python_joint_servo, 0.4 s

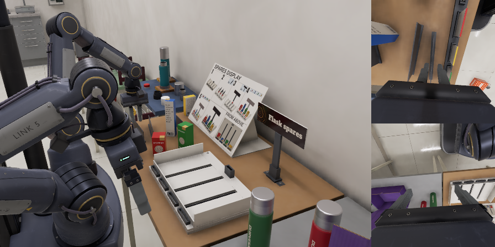R joints -21 -46 -16 112 -33 102 -3, 164 -380 293, 21 0 -98, 0 100 0, 110. L joints 22 12 -5 110 -22 51 76, 360 398 81, 0 0 -100, -100 0 0, 22. Torso joints 467. Base. Camera 64 -886 667, 35 84 -43, 92 -39 -3
right.servo_j([-0.370, -0.808, -0.271, 1.947, -0.577, 1.776, -0.053])
right.gripper.move(0.110)
left.servo_j([0.383, 0.205, -0.088, 1.917, -0.376, 0.896, 1.324])
left.gripper.move(0.022)
torso.move(0.467)
base.move(0.000, 0.000, 0.000)

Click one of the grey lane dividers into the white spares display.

right.servo_j([-0.370, -0.807, -0.270, 1.947, -0.578, 1.776, -0.052])
left.servo_j([0.388, 0.246, -0.099, 1.925, -0.386, 0.840, 1.345])
